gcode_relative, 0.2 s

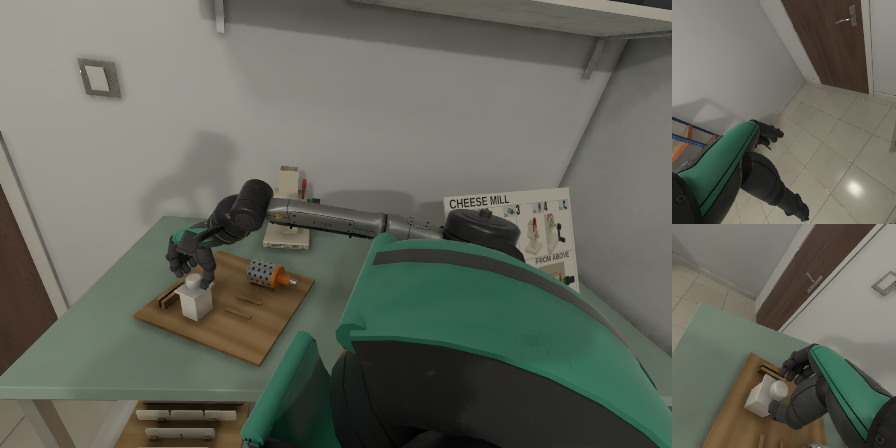R 435 -455 102, 14 -2 -99, 98 -12 14, 40, tips 15 19 124, 21 74 125, 4 74 125, -13 74 122, -28 76 109. L 435 205 494, 0 0 -100, -100 0 0, 96, tips 15 12 123, 21 -106 124, 4 -106 125, -13 -107 122, -28 -104 102. Base. Head -73 26. Camera 79 -88 478, 22 -86 -46, -95 -30 11

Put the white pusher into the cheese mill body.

T1 G91 G1 X1.5 Y0.3 Z-6.1 A0.0 B0.0 C0.0 S32.4
T1 M100 (index) 0.0 -2.4 0.0
T1 M100 (middle) 0.0 -2.4 0.0
T1 M100 (ring) 0.0 -2.4 0.0
T1 M100 (little) -0.1 -2.7 0.0
